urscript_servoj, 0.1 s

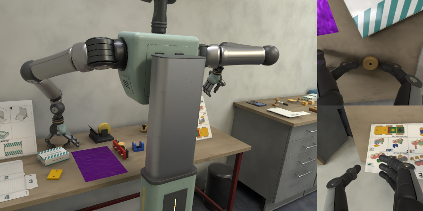R joints 83 120 -79 129 -72 -9 6, 322 -588 331, 36 -19 -91, 0 98 -20, 44, tips 0 -32 145, 23 30 146, 0 30 146, -23 29 146. L joints 69 43 -105 74 -57 -7 18, 527 333 7, 0 0 -100, 23 97 0, 47, tips 0 33 129, 23 -103 129, 0 -31 130, -23 -103 129. Torso joints 867. Base. Camera -857 526 669, 82 -50 -28, -50 -86 7
servoj([1.4401, 2.0933, -1.3744, 2.2430, -1.2523, -0.1530, 0.1105]) # right
rq_move(167) # right
set_thumb([0.000, -0.032, 0.145]) # right
set_index([0.023, 0.030, 0.146]) # right
set_middle([0.000, 0.030, 0.146]) # right
set_ring([-0.023, 0.029, 0.146]) # right
servoj([1.1958, 0.7574, -1.8387, 1.2968, -0.9877, -0.1276, 0.3106]) # left
rq_move(161) # left
set_thumb([0.000, 0.033, 0.129]) # left
set_index([0.023, -0.103, 0.129]) # left
set_middle([0.000, -0.031, 0.130]) # left
set_ring([-0.023, -0.103, 0.129]) # left
set_torso([0.867])
set_base([0.000, 0.000, 0.0000])

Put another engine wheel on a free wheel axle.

set_thumb([0.000, -0.031, 0.145]) # right
set_index([0.023, 0.029, 0.146]) # right
set_middle([0.000, 0.029, 0.146]) # right
servoj([1.1898, 0.7525, -1.8393, 1.2874, -0.9819, -0.1269, 0.3069]) # left
rq_move(160) # left
set_middle([0.000, -0.031, 0.131]) # left
